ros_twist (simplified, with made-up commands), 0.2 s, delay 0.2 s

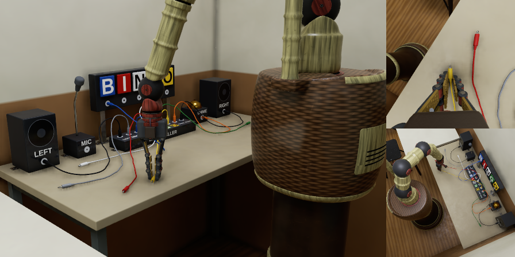R 359 362 800, -7 4 -100, 71 71 -2, 11. Base. Camera -696 1089 1308, 73 -62 -27, -65 -76 0

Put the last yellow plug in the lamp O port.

twist: {linear: {x: 0.002, y: 0.001, z: 0.021}, angular: {x: 0.00, y: 0.00, z: 0.00}}
gripper: {position: 0.000}
cmd_vel: {linear: {x: 0.000, y: 0.000}, angular: {z: 0.00}}
